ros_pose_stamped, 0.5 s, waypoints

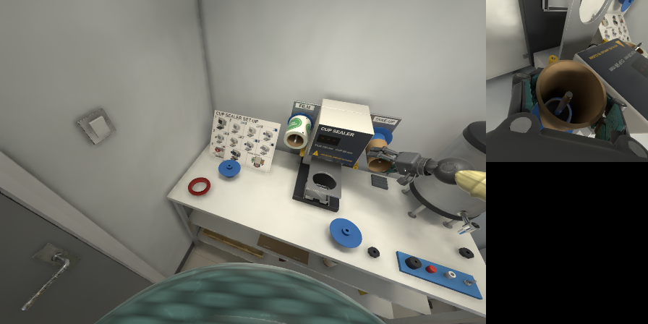R 721 -529 293, 73 44 -53, 18 62 76, 80. Base. Camera 131 5 841, 70 5 -72, 7 -100 0
pose: {position: {x: 0.7213, y: -0.5287, z: 0.2925}, orientation: {x: 0.248, y: 0.838, z: 0.360, w: 0.326}}
gripper: {position: 0.0797}
base: {forward: 0.0000, left: 0.0000, turn_left: 0.000}

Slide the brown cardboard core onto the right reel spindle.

pose: {position: {x: 0.7257, y: -0.5300, z: 0.2925}, orientation: {x: 0.248, y: 0.838, z: 0.359, w: 0.327}}
gripper: {position: 0.0787}
